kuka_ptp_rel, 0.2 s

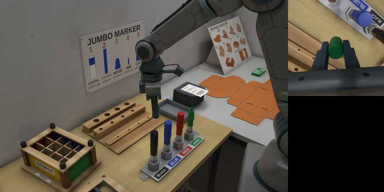R joints -7 18 -14 112 2 55 149, 482 -46 164, -9 -4 -100, -40 92 0, 24. Torso joints 511. Camera 204 667 652, 36 -79 -49, -91 -41 0

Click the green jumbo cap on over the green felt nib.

PTP_REL {A1 1.18, A2 -4.98, A3 -0.39, A4 -0.52, A5 -1.74, A6 4.75, A7 -5.79}
GRIP(0.0)
